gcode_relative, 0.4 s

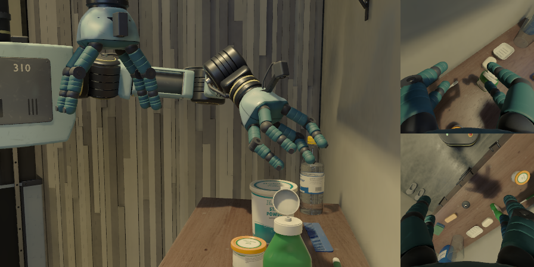R 498 87 339, 0 0 -100, 0 100 0, 112, tips 19 -66 131, 19 66 131, -19 66 131, -19 -66 131. L 633 346 258, 79 5 -61, 7 -100 1, 61, tips 19 39 131, 19 -39 131, -19 -39 131, -19 39 131. Camera 1068 -141 372, -82 56 -13, 56 83 0

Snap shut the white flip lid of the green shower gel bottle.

T2 G91 G1 X4.5 Y-0.9 Z1.6 A0.0 B-0.6 C-0.2 S60.8
